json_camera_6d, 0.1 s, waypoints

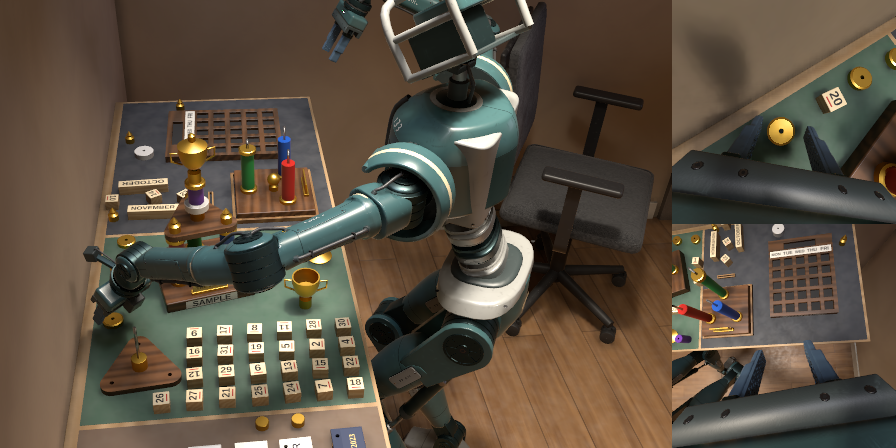R -13 -443 2125, -49 77 41, -28 -59 76, 54. L -454 173 1675, -43 50 76, 61 -46 65, 58. Base. Camera 1202, 4 -80 -60
{"right": {"position": [-0.013, -0.443, 2.125], "rotation": [-0.827, -0.251, -0.504, -0.285, -0.585, 0.759], "gripper": 0.054}, "left": {"position": [-0.454, 0.173, 1.675], "rotation": [-0.671, -0.735, 0.102, 0.605, -0.463, 0.647], "gripper": 0.058}, "base": [0.000, 0.000, 0.000]}

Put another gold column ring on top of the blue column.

{"right": {"position": [-0.013, -0.443, 2.125], "rotation": [-0.827, -0.247, -0.505, -0.288, -0.584, 0.759], "gripper": 0.054}, "left": {"position": [-0.455, 0.189, 1.687], "rotation": [-0.669, -0.736, 0.109, 0.611, -0.459, 0.645], "gripper": 0.058}, "base": [0.001, 0.000, 0.000]}
